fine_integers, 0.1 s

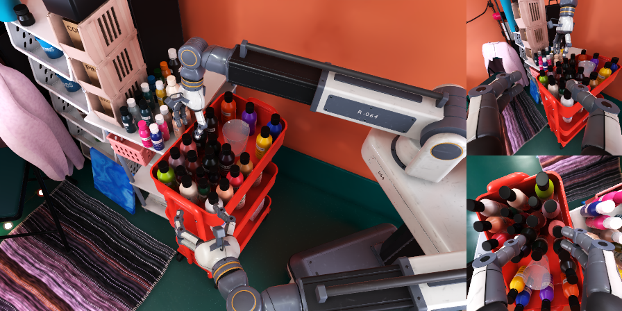R 586 -510 944, 20 17 -96, 41 -91 -8, 56, tips 0 -39 146, 12 35 147, -12 35 147. L 637 -189 1032, 11 -96 -26, -98 -6 -20, 70, tips 0 45 146, 12 -43 147, -12 -43 147. Camera 668 144 1763, -18 -52 -83, -95 32 0
58589,-51011,94441,-29279,-6154,-3485,5642,0,-3884,14585,1152,3467,14691,-1152,3467,14691,63659,-18926,103194,13773,-15147,12717,7017,0,4455,14568,1151,-4272,14696,-1152,-4272,14696

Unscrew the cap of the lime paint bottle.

63106,-48883,93742,-30107,-6542,-2498,4867,0,-3584,14585,1152,3267,14691,-1152,3267,14691,63467,-23430,100476,14249,-13980,12681,7863,0,4874,14538,1151,-4735,14689,-1151,-4735,14689
